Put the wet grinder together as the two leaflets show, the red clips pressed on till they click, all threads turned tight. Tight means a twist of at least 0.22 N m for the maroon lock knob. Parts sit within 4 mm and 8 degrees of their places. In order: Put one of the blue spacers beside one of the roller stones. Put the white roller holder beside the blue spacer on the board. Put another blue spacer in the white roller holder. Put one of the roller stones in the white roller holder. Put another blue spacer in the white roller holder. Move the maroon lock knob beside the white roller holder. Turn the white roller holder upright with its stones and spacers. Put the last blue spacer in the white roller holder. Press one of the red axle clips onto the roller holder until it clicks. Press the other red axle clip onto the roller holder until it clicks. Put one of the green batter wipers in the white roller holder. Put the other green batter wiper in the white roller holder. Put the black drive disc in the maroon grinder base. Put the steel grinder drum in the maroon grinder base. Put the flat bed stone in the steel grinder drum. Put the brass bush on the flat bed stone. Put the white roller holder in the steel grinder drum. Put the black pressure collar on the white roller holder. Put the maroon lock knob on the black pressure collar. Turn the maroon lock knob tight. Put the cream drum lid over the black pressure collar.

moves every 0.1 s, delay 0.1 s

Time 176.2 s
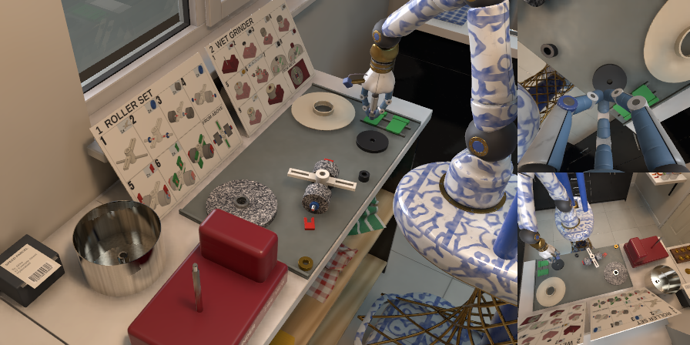C543 R585745579499600500530500595000t500491647i507503647m494503647e619628531

B500457500
B500462500
B500468500
B500473500
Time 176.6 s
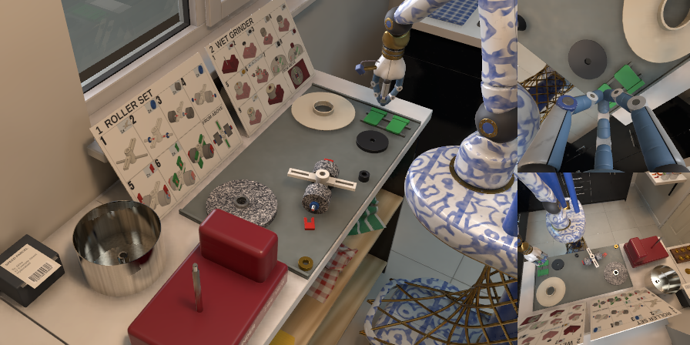C543 R594745593499600500530500595000t500491646i507503647m494503647e627628542

B500479500
B500485500
B500492500
hold
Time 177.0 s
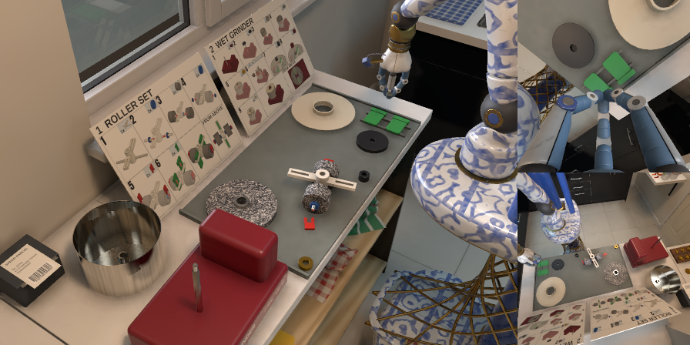C543 R600745601499600500530500595000t500491646i507503647m494503647e632628551

hold
hold
Rm504498497
hold
hold
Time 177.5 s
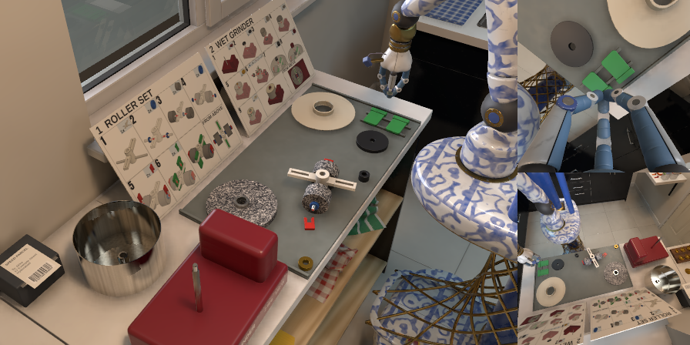C543 R600745601499600500530500595000t500491646i507503647m494503647e632628551

R498498496500497499500
R494497492500493497500
R489494485499487494500
R486492479498482492500
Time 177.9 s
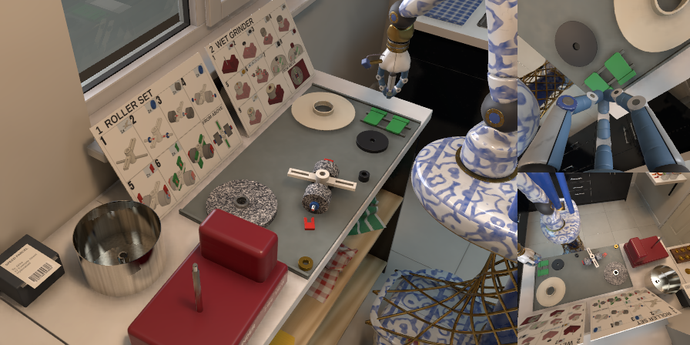C543 R598744599503600500523499597000t500491646i507503647m494503646e632628550

R483491475498478491500
R482490473498477491500
R481490472498476490500
R482491472498476490500t500504499
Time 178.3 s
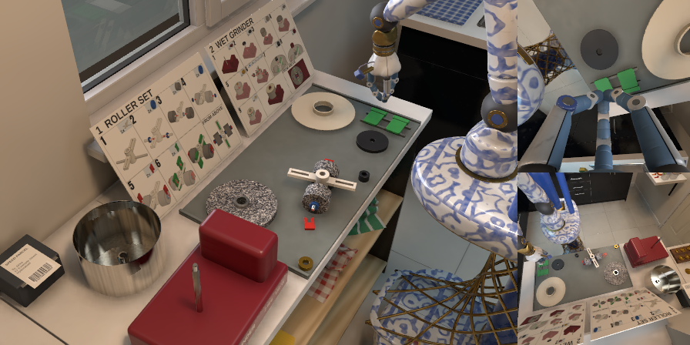C543 R591740588516599501491501600000t500491646i507503647m494503646e629628546

R482492472498476491500
R482493472498477491500
R482495472498476490500
R481497471498476490500
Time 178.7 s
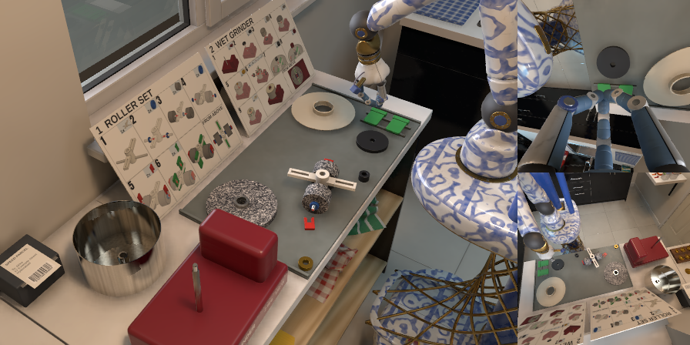C543 R583736574531595508453508588000t500492647i507503647m494503646e623629543

R482498472498477490500
R482499472498477490500
R482501472498476490500
R482502471498476490500
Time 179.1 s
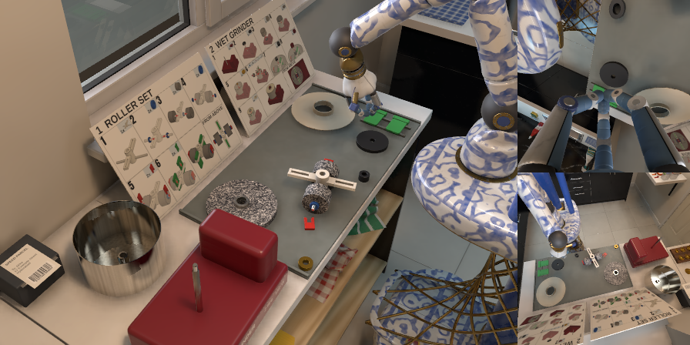C543 R575735563540590518427519566000t500492647i507503647m494503647e615632540

R483502471498477491500
R483502472499477491500
R483502472499476490500
R483502472498476490500
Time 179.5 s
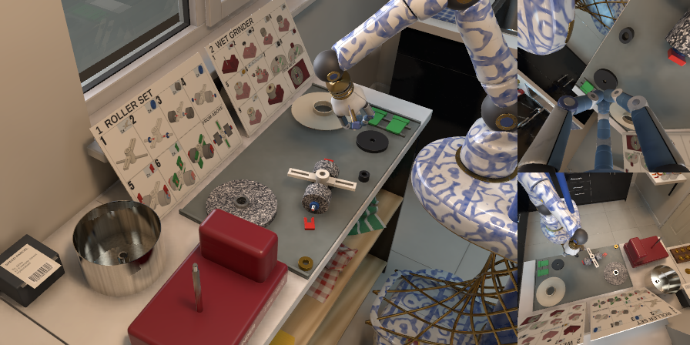C543 R569736552544585530414530541000t500492647i507503647m494503647e608635538

R484502471498477490500
R484502471498477491500
R483502472498476491500
R484502472498476490500
